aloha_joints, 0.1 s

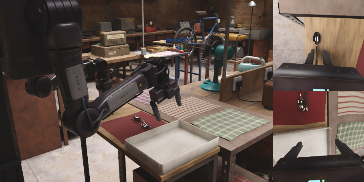R joints 2 2 -7 108 -7 -92 -76, 510 -178 122, 31 0 -95, 95 0 31, 110. L joints 4 -2 17 94 -21 -90 0, 492 298 42, 15 -1 -99, -7 -100 0, 26. Torso joints 867. Base. Camera -176 -902 526, 56 77 -30, 80 -59 -3
[0.073, -0.028, 0.293, 1.648, -0.370, -1.564, 0.008, 0.24, 0.040, 0.031, -0.121, 1.882, -0.121, -1.606, -1.323, 1.00, 0.867, 0.000, 0.000, 0.000]

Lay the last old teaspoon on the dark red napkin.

[0.088, -0.016, 0.290, 1.613, -0.349, -1.573, 0.026, 0.24, 0.040, 0.031, -0.120, 1.882, -0.121, -1.606, -1.323, 1.00, 0.867, 0.000, 0.000, 0.000]
